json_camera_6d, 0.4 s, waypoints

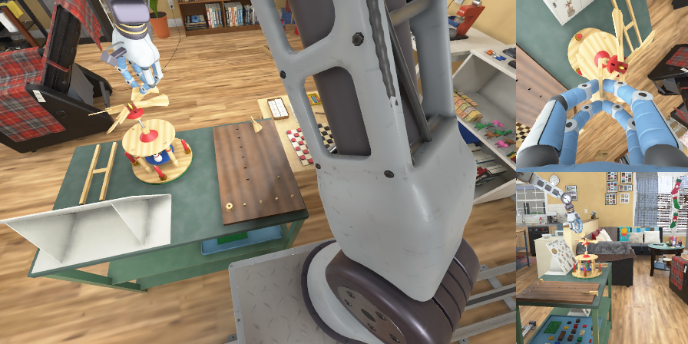R -319 -246 566, -32 40 86, -88 -47 -11, 0, tips 18 -9 146, 18 7 146, -18 5 146, -18 -5 146. Base. Camera 703, 0 -57 -82
{"arm": {"position": [-0.319, -0.246, 0.566], "rotation": [-0.359, 0.788, -0.500, -0.875, -0.470, -0.113], "gripper": 0.000, "thumb": [0.018, -0.009, 0.146], "index": [0.018, 0.007, 0.146], "middle": [-0.018, 0.005, 0.146], "ring": [-0.018, -0.005, 0.146]}, "base": [0.000, 0.000, 0.000]}

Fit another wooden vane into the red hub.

{"arm": {"position": [-0.387, -0.262, 0.590], "rotation": [0.217, 0.951, -0.218, -0.915, 0.120, -0.386], "gripper": 0.000, "thumb": [0.018, 0.003, 0.140], "index": [0.018, -0.010, 0.137], "middle": [-0.018, -0.015, 0.136], "ring": [-0.018, 0.013, 0.135]}, "base": [0.000, 0.000, 0.000]}
